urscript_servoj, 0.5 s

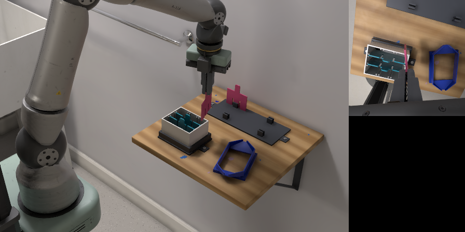R joints 19 15 3 103 -1 62 -35, 491 -132 177, 0 0 -100, 34 -94 0, 2. Torso joints 506. Base. Camera -418 -851 899, 60 56 -57, 68 -73 0
servoj([0.3264, 0.2588, 0.0500, 1.7950, -0.0127, 1.0902, -0.6169])
rq_move(251)
set_torso([0.506])
set_base([0.000, 0.000, 0.0000])

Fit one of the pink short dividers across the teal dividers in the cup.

servoj([0.2664, 0.1708, 0.0248, 1.9219, 0.0007, 1.0594, -0.2740])
rq_move(255)
set_base([0.000, 0.000, 0.0001])
